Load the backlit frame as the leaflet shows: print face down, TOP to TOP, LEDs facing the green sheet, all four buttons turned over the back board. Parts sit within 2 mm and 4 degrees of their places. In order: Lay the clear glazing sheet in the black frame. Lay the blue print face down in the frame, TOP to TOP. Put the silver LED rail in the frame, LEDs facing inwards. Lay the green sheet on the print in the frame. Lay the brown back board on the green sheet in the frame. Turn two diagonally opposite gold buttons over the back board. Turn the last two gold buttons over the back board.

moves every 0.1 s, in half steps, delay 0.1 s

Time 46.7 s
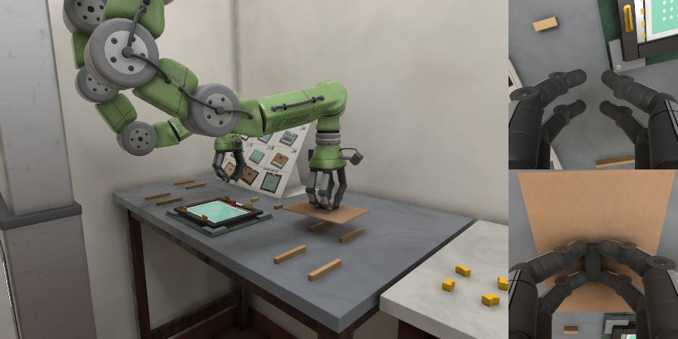C511 R543562446500600500429500430010t518487645i518512644m482512645r482487645e479502406 L480559520500600500410500457014t518515647i518485647m482485647r482515646e417521482

R386496552500504500500
R382496554
R382496554502504501500
R382496554
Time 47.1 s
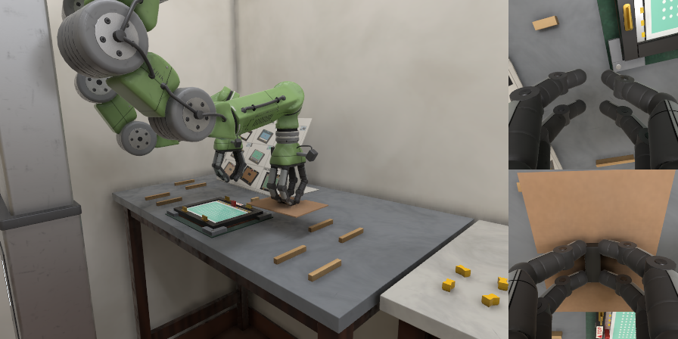C511 R519561457501600499427500431010t518487645i518512644m482512645r482487645e468503401 L480559520500600500410500457014t518515647i518485647m482485647r482515646e417521482

R383498552500502503500
R382496554500502503500
R382496554500504503500
R389500552
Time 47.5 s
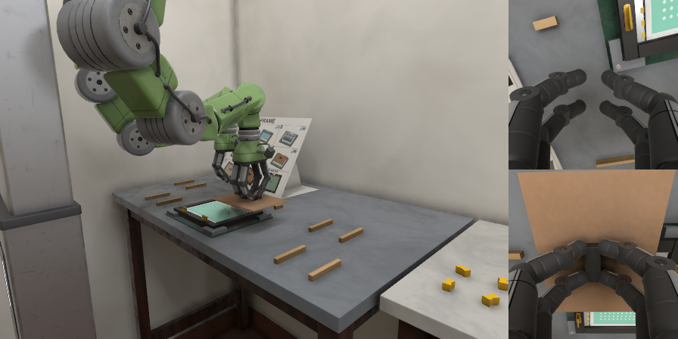C511 R492560469501600499426500433010t518487645i518512644m482512645r482487645e464505398 L480559520500600500410500457014t518515647i518485647m482485647r482515646e417521482

R398506546502502501500
R423514535502502501500
R448524523
R473526511
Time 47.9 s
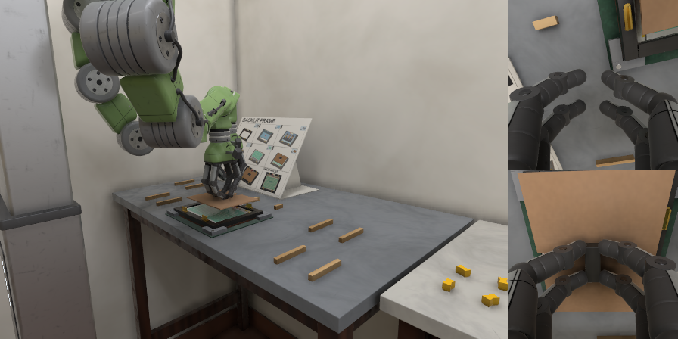C511 R477562476501600499425500434010t518487645i518512644m482512645r482487645e464507401 L480559520500600500410500457014t518515647i518485647m482485647r482515646e417521482

R489518504
R498510499
R500502497502500501500
R498498499
